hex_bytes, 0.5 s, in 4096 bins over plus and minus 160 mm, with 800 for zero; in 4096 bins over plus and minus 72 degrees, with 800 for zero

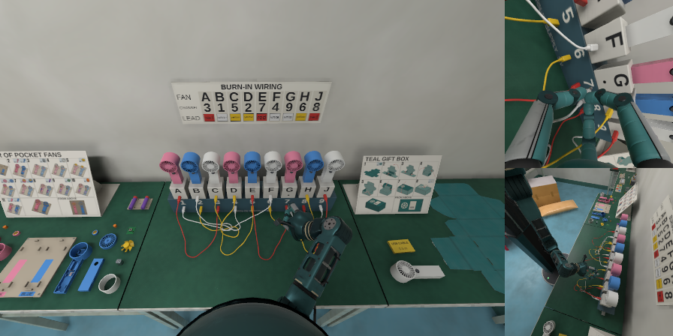R 149 687 442, -16 49 86, 71 -55 44, 1, tips 0 -13 150, 1 1 144, -11 7 151. Base. Head 0 46. Camera 817, 0 72 70, 100 0 0

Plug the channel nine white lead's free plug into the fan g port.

86D892826789762944FE580080080081080280A8008007F3800800800800800
